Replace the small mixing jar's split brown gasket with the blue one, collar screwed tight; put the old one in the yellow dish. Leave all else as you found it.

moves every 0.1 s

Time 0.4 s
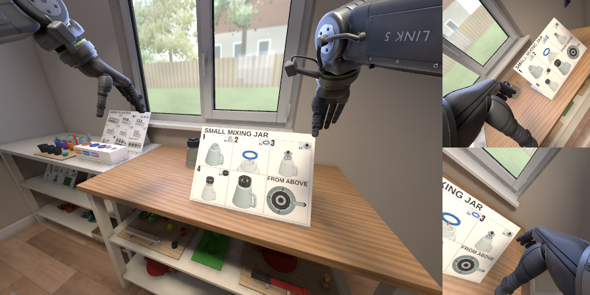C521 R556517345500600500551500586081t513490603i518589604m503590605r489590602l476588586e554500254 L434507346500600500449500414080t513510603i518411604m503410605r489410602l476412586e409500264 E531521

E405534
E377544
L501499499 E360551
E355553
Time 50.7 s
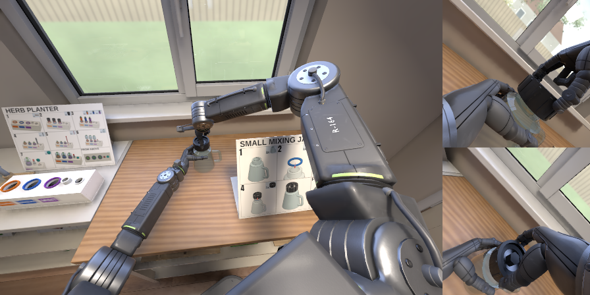C542 R477601376501600498469502595067t512501605i520580605m504580605r492534551l482533547e553532335 L477617377588507547548500412080t514509603i518418605m504416606r490414603l477412585e436604263 E471543

R501500499500430501500
R500500500500433502500t501514500i500492501m501492500r500500498l500501498
R499500500500436502500e511535503
R499500501500435502500
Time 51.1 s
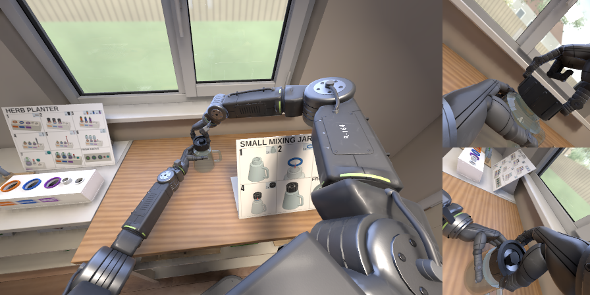C542 R478601377502600499412503548067t512501604i520580605m504580605r492533549l482534544e563539335 L477617377588507547548500412080t514509603i518418605m504416606r490414603l477412585e436604263 E471543

R500500500500432503500r500501499l500501499
R499500499499428503500
R499500498499425503500t498515500r500501499l500501499e443525510
R499500498498432503500e434509507 Le503499501
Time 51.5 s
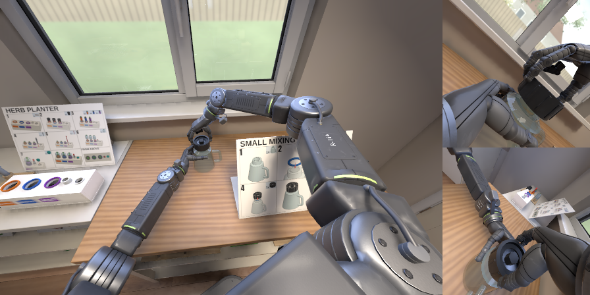C542 R478601377502600500403502474067t514501604i521580606m505580605r492534548l482535543e554550338 L477617377588507547548500412080t514509603i518418605m504416606r490414603l477412585e436604263 E471543

R499499498499453502500
R499499498t497515500m501493500r500501499
hold
hold
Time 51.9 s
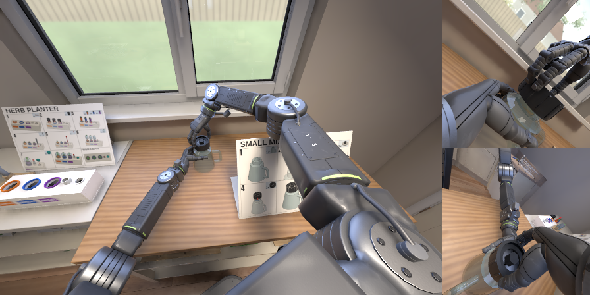C542 R478601377500600500421500439066t513500604i521579606m505580605r492535547l482535543e543550338 L477618377588507548548500412080t514509603i518418605m504416606r490414603l477412585e437604263 E471543

R499500498500499500500
hold
Rt499513500i499494500m500494500
R499499498t499505500i499498500m500498500
R499498498500501501500t500500501i500501500m500501500
R500498499500516501500t500499500i500502500
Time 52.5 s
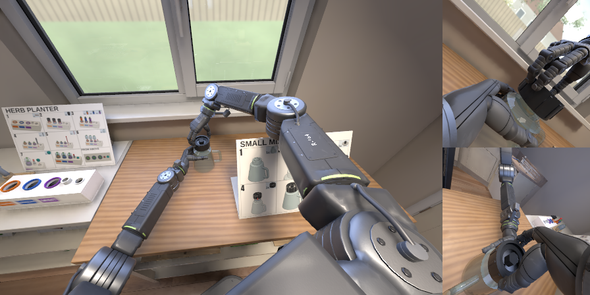C542 R478601377500600500421500439070t513498604i521580605m505580605r492535547l482535543e543550338 L477618377588507547548500412080t514509603i518418605m504416606r490414603l477412585e437604263 E471543

R500498499500536500500t500499500i500502500m500502500e538490497
R501498498500553500500t500499500i500503500m500503500
R501498497500562501500t500496500i500504500m500505500
R500498497500565502500t500491499i500506499m500508500r500498502l500500502e540471490
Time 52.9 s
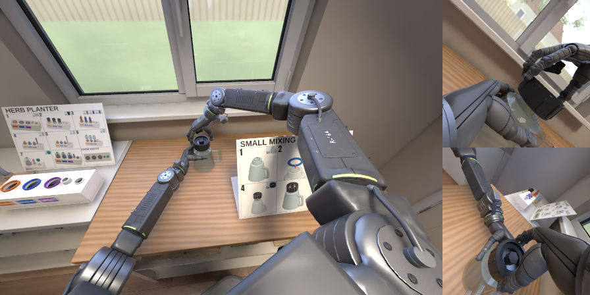C542 R478601377502600501401502490077t512495604i521585605m505584605r492535547l482535543e556546337 L477617377588507547548500412080t514509603i518418605m504416606r490414603l477412585e436604263 E471543

R499498497501565502500t500493499i499505499r500499505l500498504
R499497497501562502500r500499504l500499503
R499497497501559502500l501499504e496461492
R499497497501558502500r500501503l501499503e493481497
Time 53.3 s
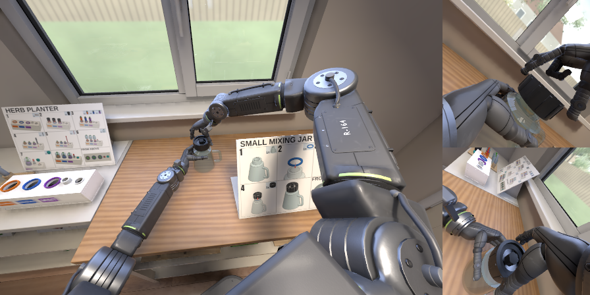C542 R478601377502600500417502555081t512489603i520589604m505589605r492534551l482533548e561533334 L477617377588507547548500412080t514509603i518418605m504416606r490414603l477412585e436604263 E471543

R499498498501560502500e491503503
R499497500502563501500r500500503
R499497501503565501500l500500501
R499496501503566500500e454496505
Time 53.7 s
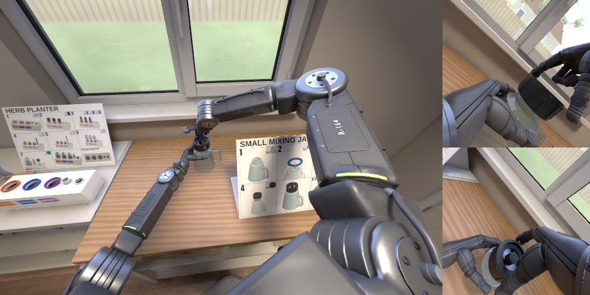C542 R478601376500600498471502596081t512489603i520589604m505589605r492534555l482533550e556533335 L477618377588507547548500412080t514509603i518418605m504416606r490414603l477412585e437604263 E471543

R499497500502567500500r500500501e444491502
R499498499502567499500e433480495
R500498498501566498500e425475488
R500497498502557498500e430477484
